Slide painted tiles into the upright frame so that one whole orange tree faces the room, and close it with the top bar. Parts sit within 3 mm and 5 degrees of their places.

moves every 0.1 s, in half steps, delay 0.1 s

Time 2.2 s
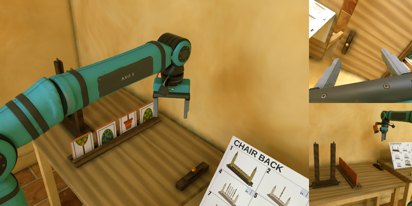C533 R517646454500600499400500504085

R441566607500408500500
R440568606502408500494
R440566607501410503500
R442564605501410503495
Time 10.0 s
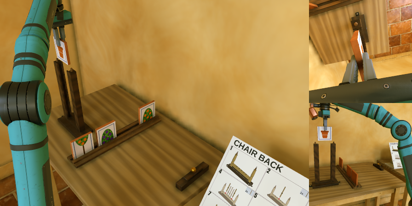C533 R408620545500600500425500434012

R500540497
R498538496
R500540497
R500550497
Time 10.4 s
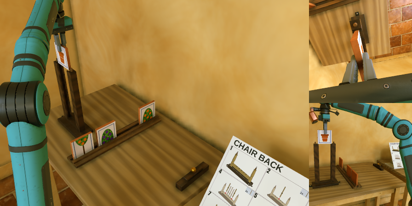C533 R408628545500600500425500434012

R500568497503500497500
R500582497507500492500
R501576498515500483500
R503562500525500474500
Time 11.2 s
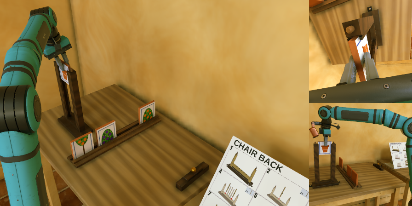C533 R408649545522596519428529437020

R501568498526500470500
R498584499521500476500
R497606497
R498614496
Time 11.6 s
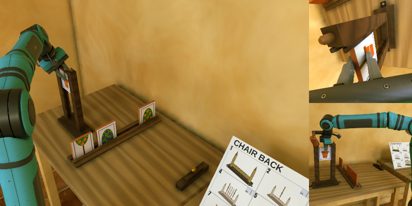C533 R409663546535588531434547442025

R500620497
R500618497
R500616497
R500612497
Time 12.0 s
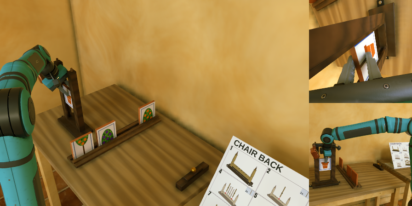C533 R408683546536588531434547442023

R500596497
R500574497
R501550498
R501536498503500497524
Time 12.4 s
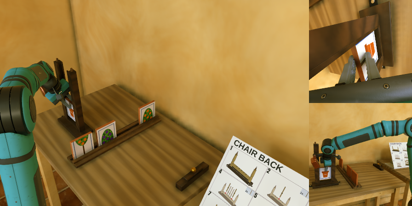C533 R408698545536588531434547442020

R501520498
hold
hold
hold
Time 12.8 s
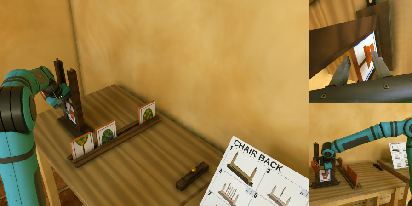C533 R408701545536588532434548442045

hold
R500472500
R500442500
R500402497
R500380497
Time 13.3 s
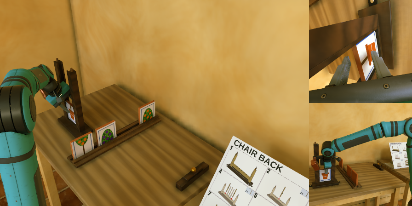C533 R408696546537587532434548442045

R500364497
R498358499
R498358499
R498362499499500502500
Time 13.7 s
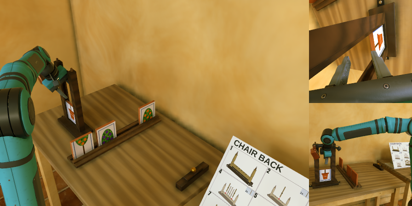C533 R408676546536588532434548442045

R500380497491500511500
R500404497481500521500
R500428497474500530500
R500442497470500535500
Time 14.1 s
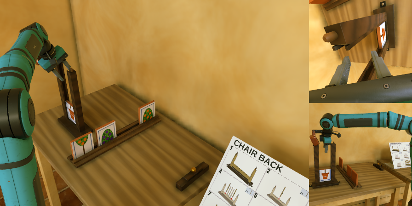C533 R408655546532591528432542440045

R498448496468500536500
R498444493468500536500
R499436486472496531500
R507426474479490524500
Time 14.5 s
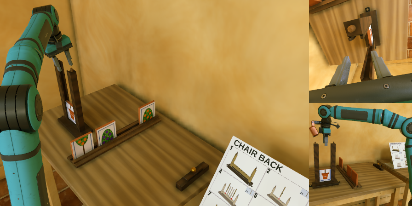C533 R408644545509599508426512434045

R521430441485474514500
R536442405492458506500
R548460378497446500500
R551474370500442500500
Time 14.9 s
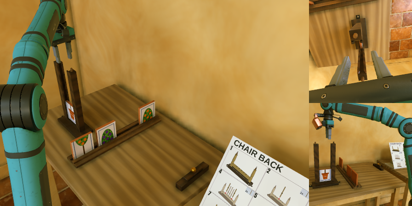C533 R412633535500600500438500422045

R551500373500440500500
R547526381500438500500
R541562396500434500500
R534590413500432500500
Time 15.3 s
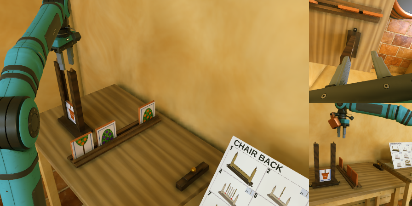C533 R421634513500600500470500405045

R528612433498432499500
R524622444498434498500
R518626453500436500500
R516630457500438500500
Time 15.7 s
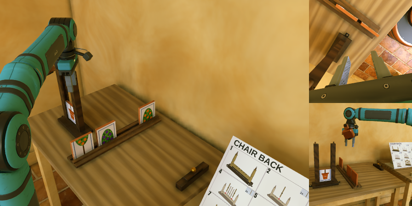C533 R426654502500600500510500401045

R514630462500438500500
R513632466500440500500
R511628470500442500500
R509622471500446500500
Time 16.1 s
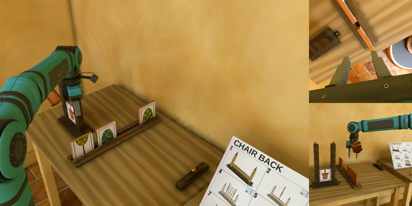C533 R428677496500600500546500411045

R508600477500456500500
R505576482500468500500
R503542490500482500500
hold
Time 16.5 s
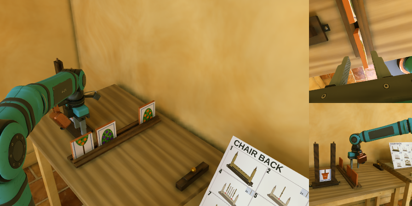C533 R429694492500600500566500425045

hold
hold
R499510499
R500526500
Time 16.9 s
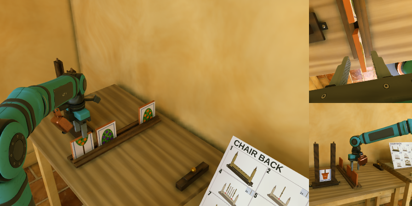C533 R430696492500600500568500427045

R500540500
R501542499
R500536497
R500528497
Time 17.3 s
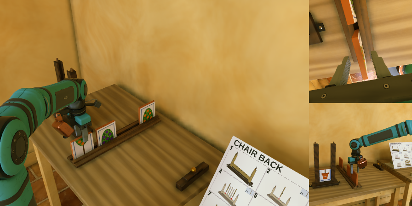C533 R430704492500600500568500427045

R500518497
hold
hold
R499496499500500500460
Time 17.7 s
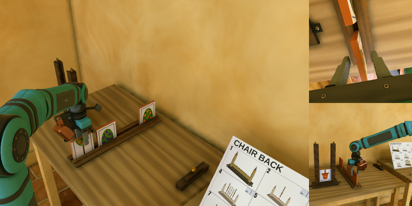C533 R430706492500600500568500427045

R499496499500500500460
R499498499500500500460
R500498497
hold
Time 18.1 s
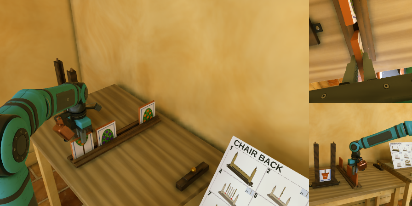C533 R430706492500600500568500427012

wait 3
R500476497
R499450499500502500500
R497414503501514499500
R495392509501526499500
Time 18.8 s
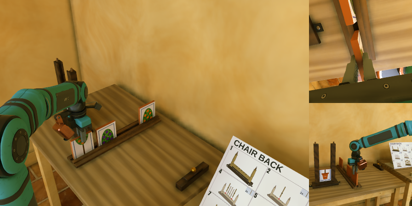C533 R430702492500600500568500426012

R494376513501538499500
R492368516500544500500
R490366517500546500500
R489366521502548501500
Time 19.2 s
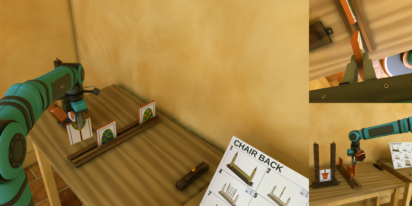C533 R429681495501600500549499413012

R488368523502548501500
R489368526502550501500
R488368528500550500500
R485370531500552500500
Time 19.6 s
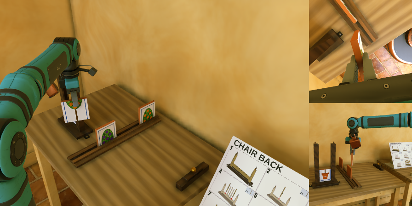C533 R427658499500600500522500402012

R483372536500552500500
R482374540500554500500
R479376548502554500500
R475384558500556500500
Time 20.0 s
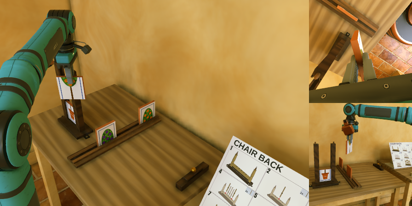C533 R424639505500600500494500400012

R468396571500558500500
R462414587500560500500
R455444601502556499500
R452472610502552499500
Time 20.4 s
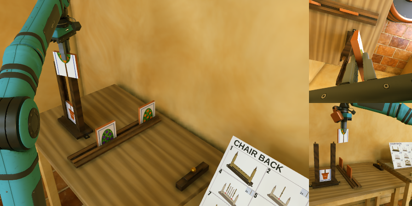C533 R418619519500600499456500410012

R450494613502548499500
R453504609500546500500
R461510587500538500500
R473512561501530502500
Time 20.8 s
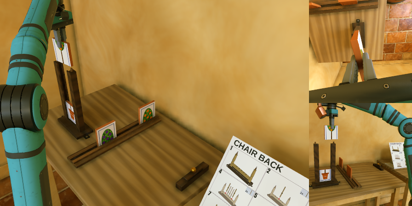C533 R410618539500600500432500427012

R486508531
hold
R499498499
R500498497500500500500
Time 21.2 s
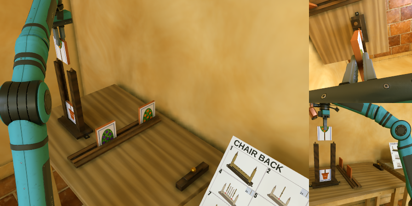C533 R408620545500600500425500434012

hold
R500498497
R498512496
R500530494
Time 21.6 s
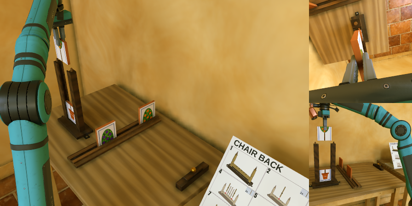C533 R408620545500600500425500434012

R500540494
R500540497
R500546497
R500558497501500498500
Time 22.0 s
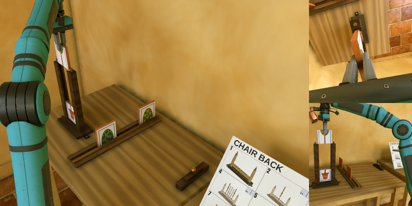C533 R408627545500600500425500434012

R500576497505500494500
R501582496511500488500
R503576497520500477500
R504562501528500468500
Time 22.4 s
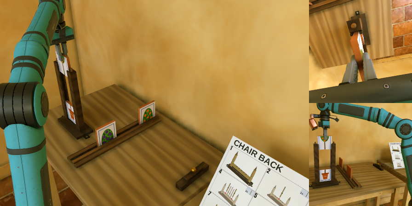C533 R407639545502600501425503434012

R504554501533500462500
R502550501536500462500
R503556500536500462500
R501562498533500465500
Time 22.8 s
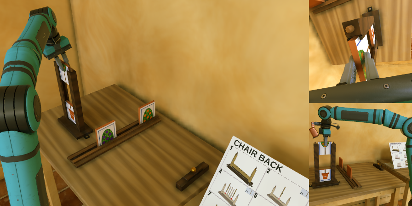C533 R408650546523595520428530437020

R500582497524500473500
R498600499
R498602496507500492500
R498588496
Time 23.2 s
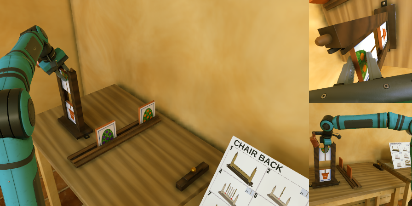C533 R409662546535588531433547442025

R500558497
R500542497501500498522
R498522499
hold
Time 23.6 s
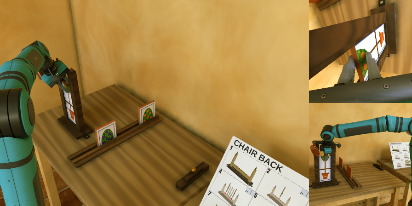C533 R408675546536588532434548442043

R500498497
hold
hold
R500470497
R500442497
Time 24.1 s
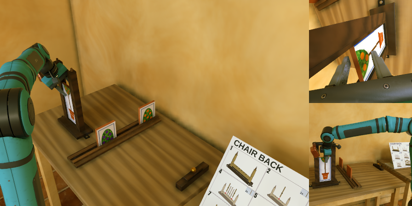C533 R408676546536588532434548442045

R500402497
R500384497499500502500
R498388499489500512500
R498410499479500524500
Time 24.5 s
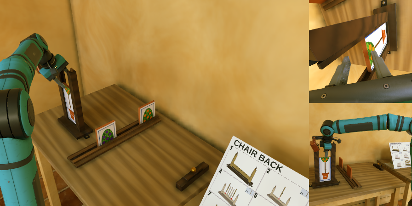C533 R408660546536588531434548442045

R498432499471500533500
R500444497468500536500
R497446495468500536500
R500444494470500535500
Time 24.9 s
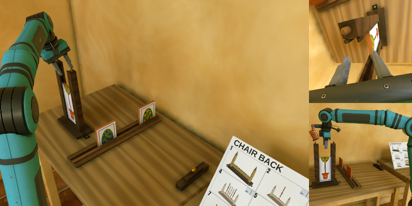C533 R408648546518597516427524436045

R511434496474494530500
R530422500479486521500
R565422502486472512500
R595434504493458504500
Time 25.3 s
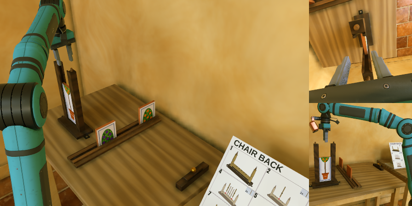C533 R411637546501600501428502430045

R623464509499444501500
R631494509500438500500
R627532510500438500500
R620560508499440498500
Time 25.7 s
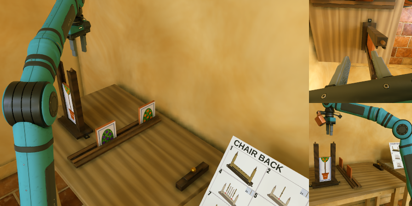C533 R431632547500600500455500411045

R608580506499444498500
R599592506501446497500
R594598505502448500500
R592600505502448500500
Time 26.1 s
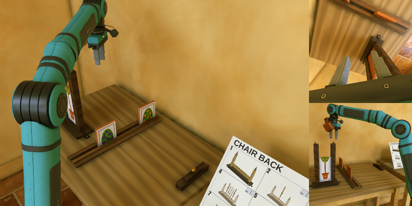C533 R450646549500600500487500401045

R593600506500448500500
R594598505500448498500
R594598507500448498500
R594598506500450498500
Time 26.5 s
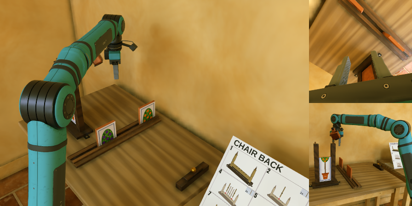C533 R466664551500600500519500402045

R593600507500450500500
R592600506500450500500
R591596504500450500500
R587592505501452498500
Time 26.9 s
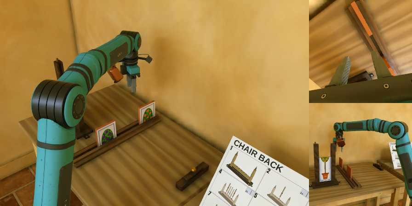C533 R481680552500600500544500410045

R572576503501460498500
R554556503501470498500
R528530500
hold
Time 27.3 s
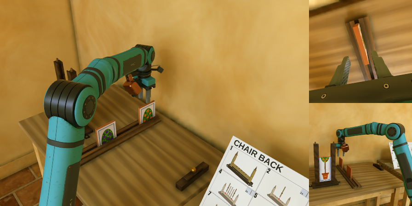C533 R495695553500600500566500425045

R503498497500498500500
hold
hold
hold
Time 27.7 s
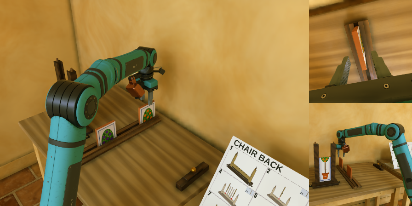C533 R496696553500600500568500427045

R499512499
R499526499
R499540499
R500540497
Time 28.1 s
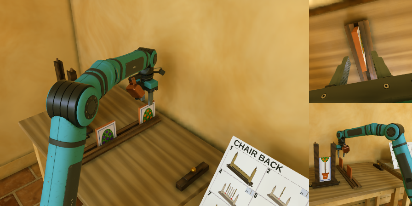C533 R496699553500600500568500426045

R500536497
R500530497
R500518497
hold
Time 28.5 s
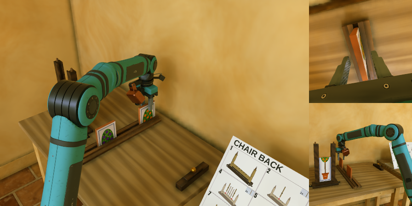C533 R496706553500600500568500426045

hold
R499496499500500500460
R499496499500500500460
R499496499500500500460
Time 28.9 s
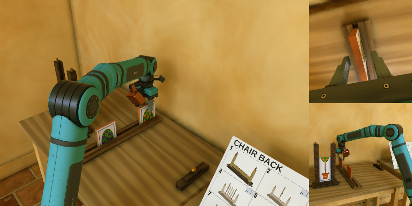C533 R496706553500600500568500426040

R500496497
hold
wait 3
R500472497
R496446499500502500500
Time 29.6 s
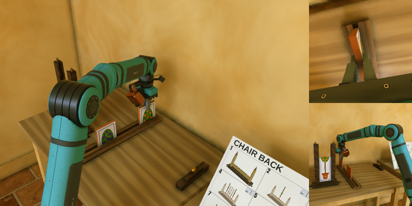C533 R496706553500600500568500426012

R476416497501514499500
R450400495501526499500
R427392492501538499500
R417386492500544500500
